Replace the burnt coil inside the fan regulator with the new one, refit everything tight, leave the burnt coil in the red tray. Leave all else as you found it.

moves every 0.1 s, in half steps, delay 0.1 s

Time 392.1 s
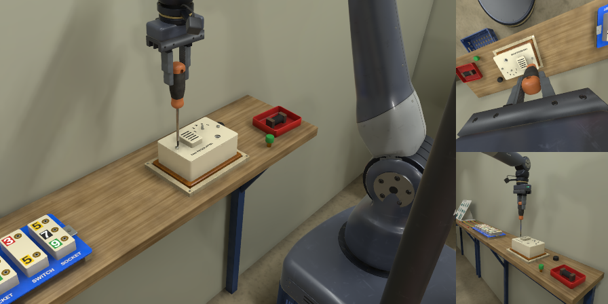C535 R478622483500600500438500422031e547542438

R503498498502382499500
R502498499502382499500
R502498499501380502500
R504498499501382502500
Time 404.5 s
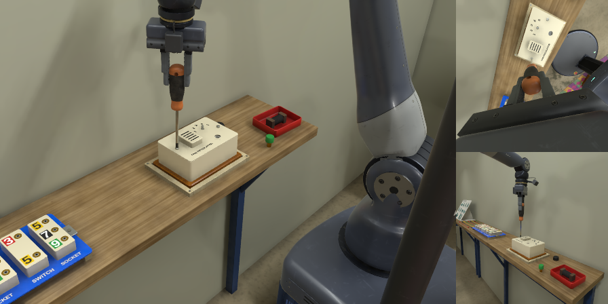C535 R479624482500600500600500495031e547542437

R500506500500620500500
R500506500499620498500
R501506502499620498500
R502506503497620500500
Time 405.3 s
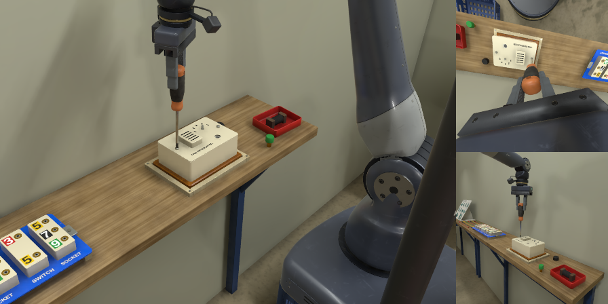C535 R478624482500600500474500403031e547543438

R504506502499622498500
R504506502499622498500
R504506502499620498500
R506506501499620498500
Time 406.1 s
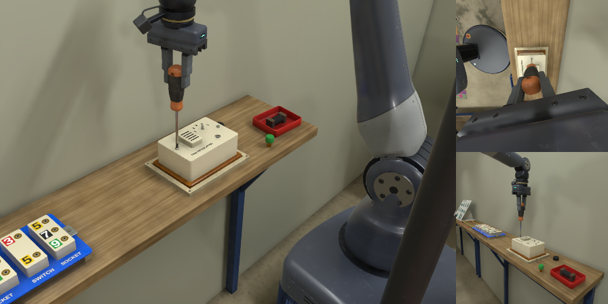C535 R479624483499600500416499554031e548542438

R504506499497620500500
R504506499497612500500
R503506498499572498500
R502506499499528498500
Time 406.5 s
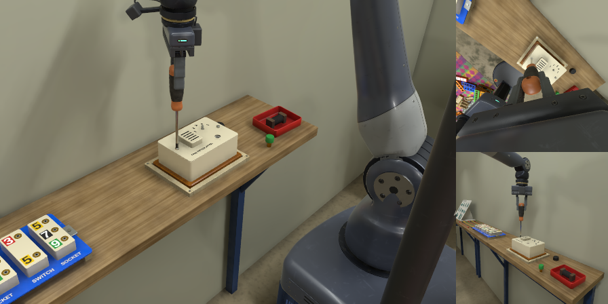C535 R479624483499600500483500598031e548542438

hold
hold
R504496499
R504490499500492500500
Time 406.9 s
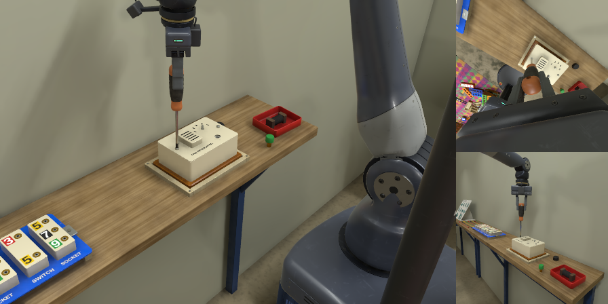C535 R479624483499600500488500599031e548542438

R503488500500452500500
R500492500502406499500
R500498500502386499500
R502498499500384500500
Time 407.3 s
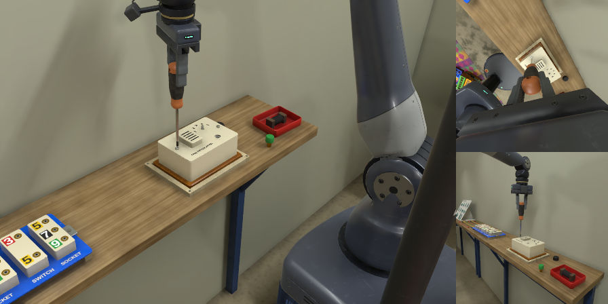C535 R479622483500600500444500583031e548542437

R503498500500380500500
R501498502501380502500
R500500500501382502500
R502500499501380502500
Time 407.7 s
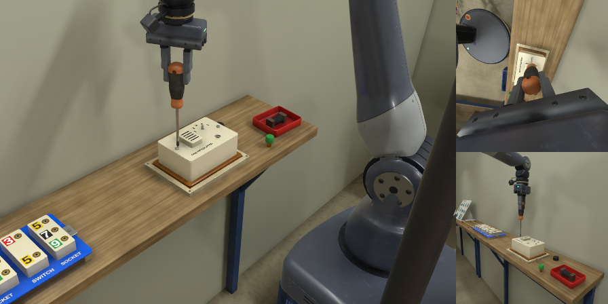C535 R479622483500600500402500521031e547542438

R502498499502382499500
R502498499502380499500
R502498499500380500500
R503498500501380502500
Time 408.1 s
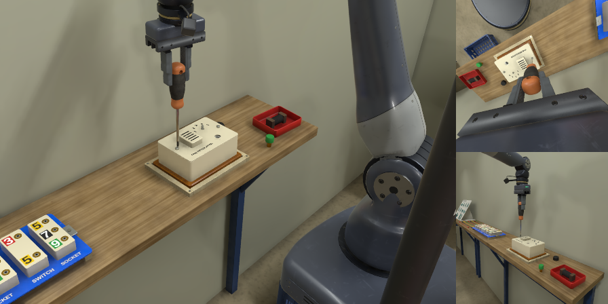C535 R478622483501600500422500437031e547542438

R503498500501382502500
R503498498503380500500
R503498498503380500500
R503498498500382500500
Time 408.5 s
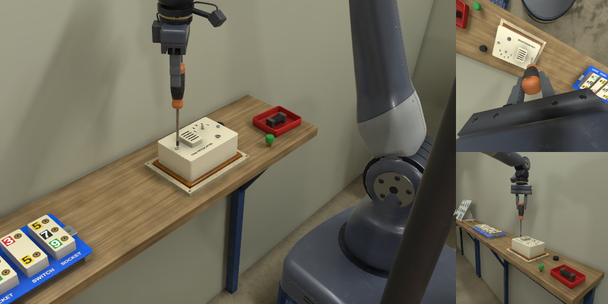C535 R478622482500600500511500401031e547542437

R503498500500380500500
R503500500501380502500
R503500500501380502500
R504498499503382500500
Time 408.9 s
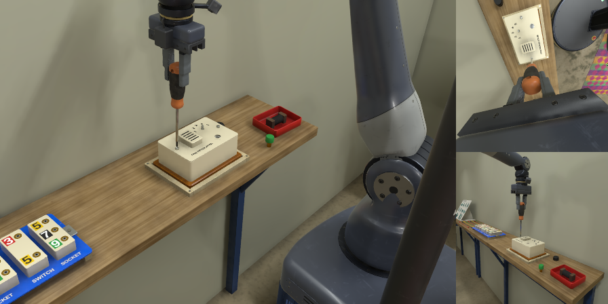C535 R479622482500600500584500445031e548542437

R503498500503380500500
R503498500503390500500
R503506500500430500500
R503512500500474500500
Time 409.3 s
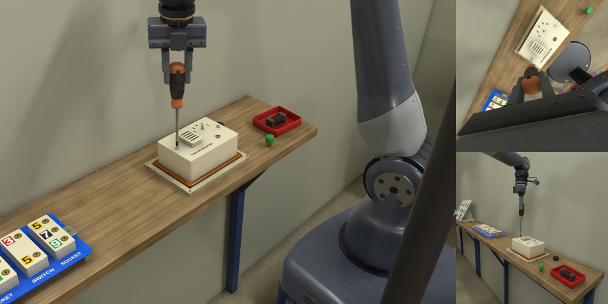C535 R479623482500600501597500524031e548542437

R503510500
hold
hold
hold
R500506500500550500500
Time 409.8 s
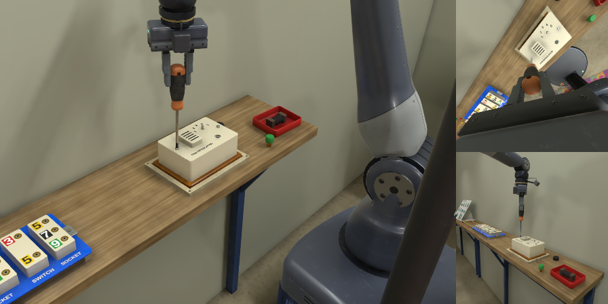C535 R479623482499600500596500529031e548542437

R500506500497600500500
R500504500497618500500
R500504500500620500500
R500504500500622500500
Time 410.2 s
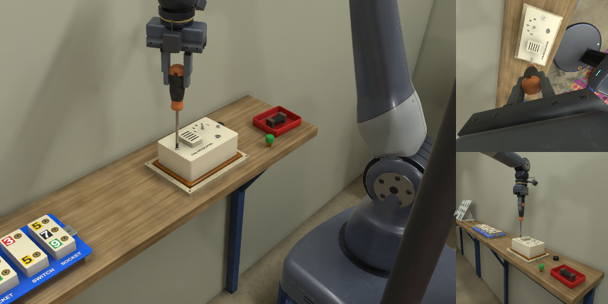C535 R479624482500600500596500473031e547542438

R501504502498620501500
R502504503497622500500
R501504502499622498500
R501504502499620498500
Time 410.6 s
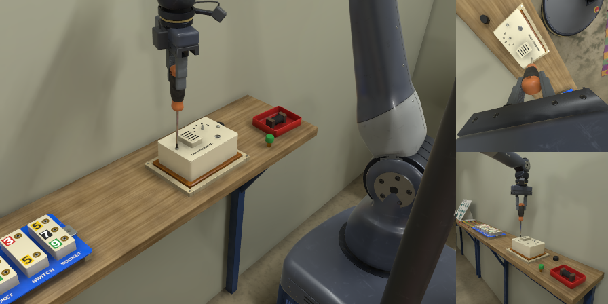C535 R478624482500600500539500408031e547542438

R503504500500620500500
R504506502499620498500
R504506502499618498500
R501498502500500500500
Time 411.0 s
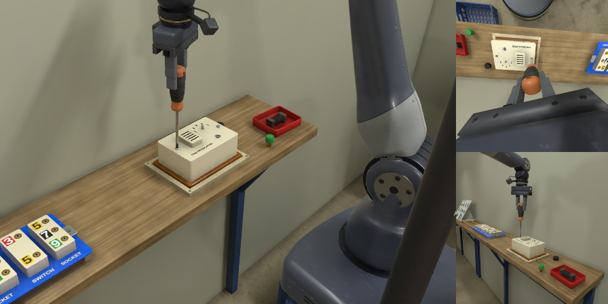C535 R478624482500600500464500407031e547542438

hold
hold
hold
hold
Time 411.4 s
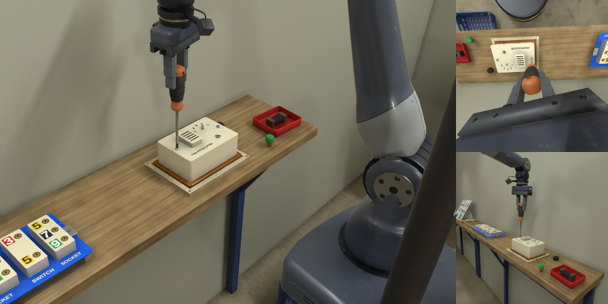C535 R478624482500600499454499411031e547543438

R503500500
R503504500503502500500
R503508500502506499500
R503508500502516499500
R504508502500526500500
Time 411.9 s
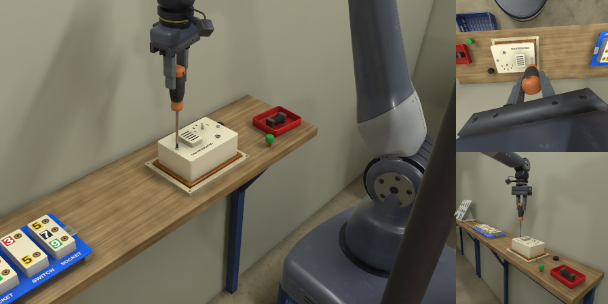C535 R478624482500600500451500413031e547542438

R504508502500532500500
R502508503502534499500
R501508502502534499500
R502508503502534499500
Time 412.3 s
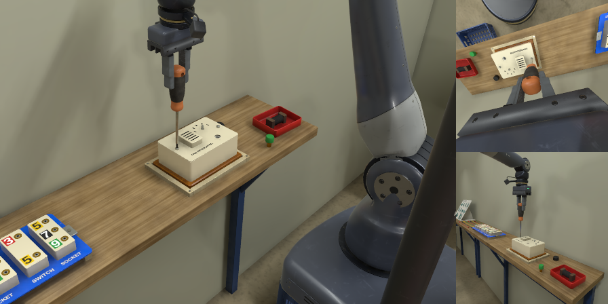C535 R478624482499600500434500425031e547542438

R504508502500528500500
R504508502500520500500
R503508500502516499500
R501498502500498500500
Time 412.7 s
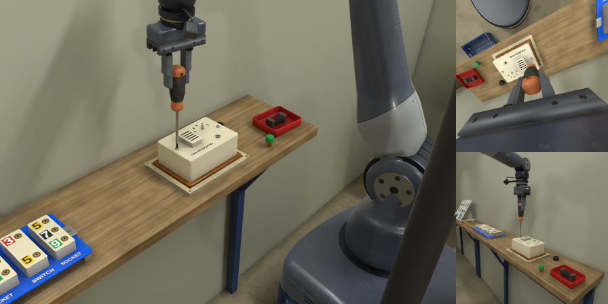C535 R478624482499600500424499435031e547542438

hold
hold
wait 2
R502500499
R503500500502498499500
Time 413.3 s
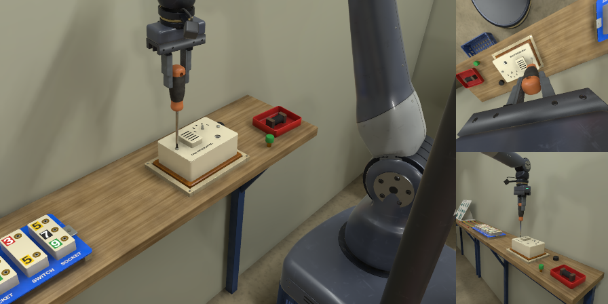C535 R478624483499600500424499435031e547542438

R503496500
R503490500
R503484500
R504482499
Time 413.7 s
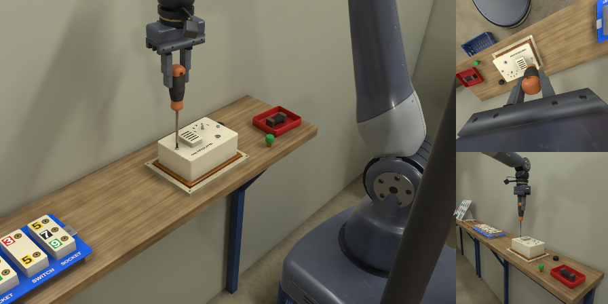C535 R478623483500600500425500434031e547542438

hold
R502496499
R500498500
hold
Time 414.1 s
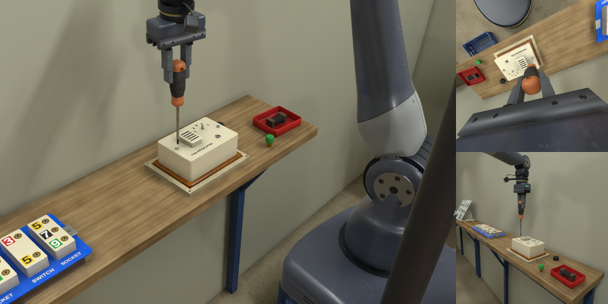C535 R478621482500600500425500434031e548542437

R503496500
R502482499
R499470496500504500500
R490476485498512497500
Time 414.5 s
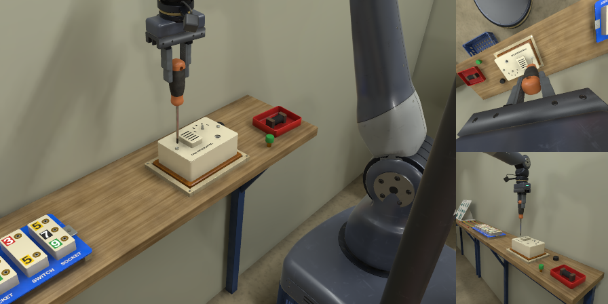C535 R478620483500600500425500434031e548542437

R478492472495522497500
R463512456491536495500
R450528443488548494500
R442540436485554494500
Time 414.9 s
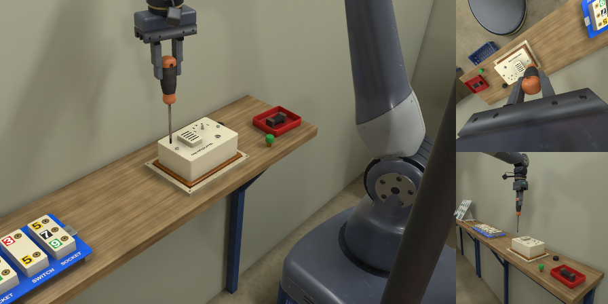C535 R473618477503600496415500448031e544544437

R439544431483556495500
R436544428483558498500
R436544428483558501500
R434544429483558501500
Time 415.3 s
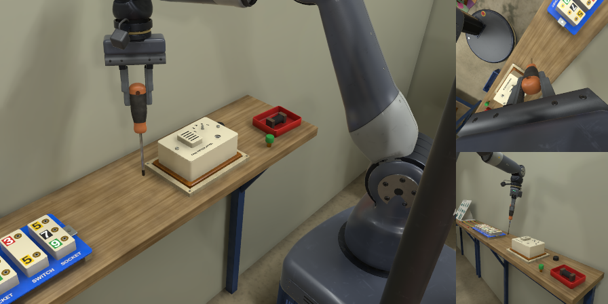C535 R459627462503599484401500487031e533549437

R435544434484556502500
R447544445485548504500
R461542460490536503500
R478536479494522502500
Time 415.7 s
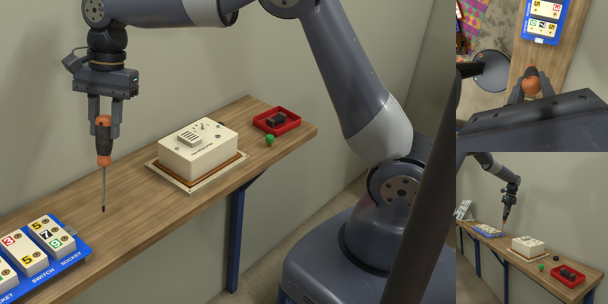C535 R446637448493596474404500526031e526554436

R493528491
R500518497500502503500
R502510499
R503504500
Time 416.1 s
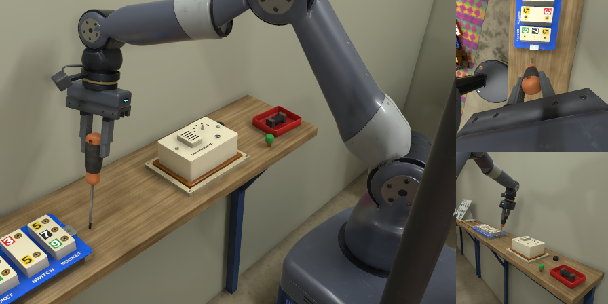C535 R442644445489596473407500536031e523556436

hold
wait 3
R504498502
hold
hold
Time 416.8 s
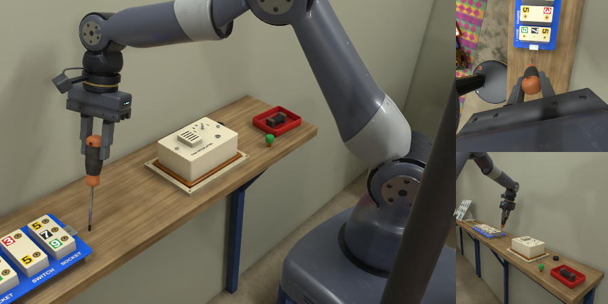C535 R442645445489596473407500536031e523556436

hold
R507500509502500499508
R510504520504500499500
R513512530508500497500
R516518536509500495508
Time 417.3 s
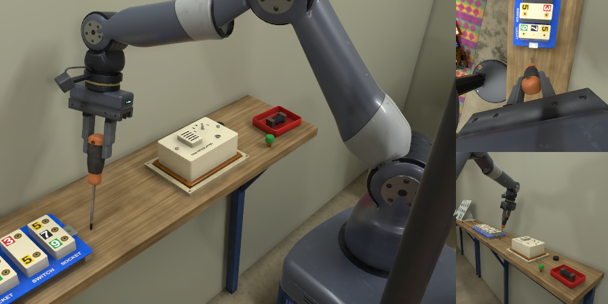C535 R443645447489596473407500536031e523556437

R519528546512500496500
R522536554515500496500
R523544556515500496500
R523548556516502495500
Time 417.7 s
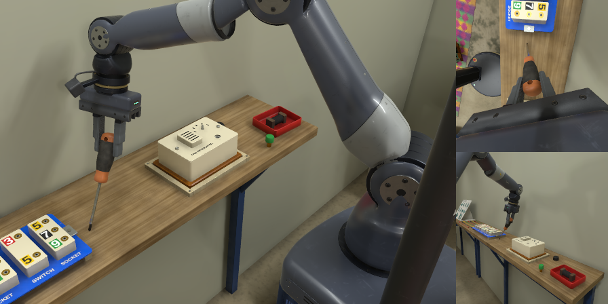C535 R447651457493598481407500536032e523557439

R521554550516502495500
R519558544515500493500
R516562540515500493500
R513564533515500496500
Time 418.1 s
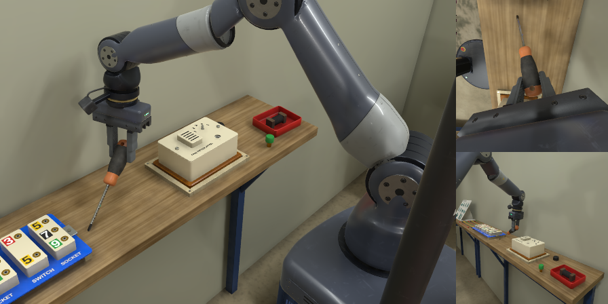C535 R451663467497600491407500536032e520561443

R511562524513500497500
R509558518509500498500
R506546511
R505534506502500499500
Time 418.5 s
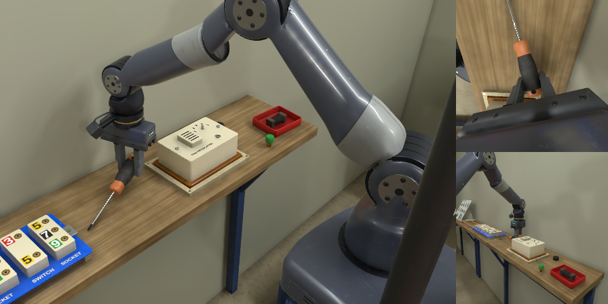C535 R453676473499600500407500536032e516567445

R502524503
R501518502502500499516
hold
R502500499501500502500
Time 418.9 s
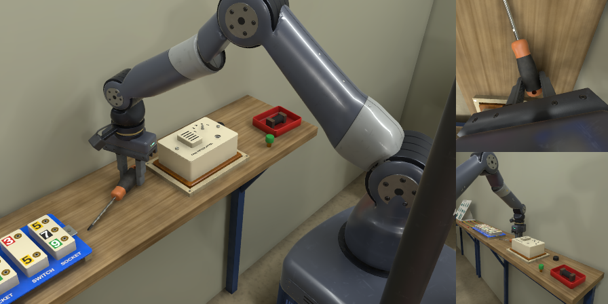C535 R453682474500600500407500536032e513570447

hold
hold
hold
R503476500
